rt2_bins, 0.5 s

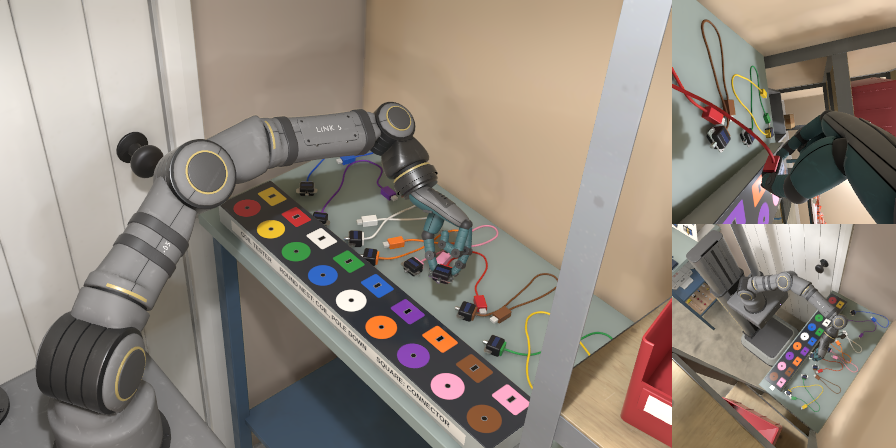R 562 -83 956, -41 -38 -83, 41 -89 20, 11, tips 13 23 104, 13 55 105, 5 38 53. Base. Camera -155 -722 1838, 48 59 -65, 78 -62 1

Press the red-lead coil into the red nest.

0 135 125 207 164 94 157 255 128 128 128 128 128 128 128 128 128 128 128 128
